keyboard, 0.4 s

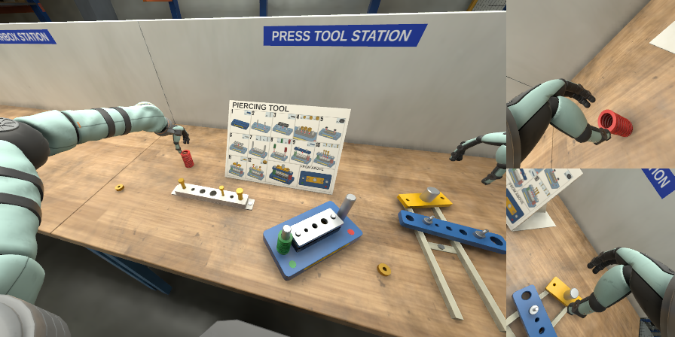R 499 294 302, 0 100 1, -2 0 100, 64, tips 13 1 104, 20 77 105, 5 78 105. L -297 414 588, 0 100 0, -11 0 -99, 50, tips 13 -8 105, 20 -71 105, 6 -70 105. Base. Camera 517, -2 68 73, 100 3 0

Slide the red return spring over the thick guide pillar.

L> f1 x1
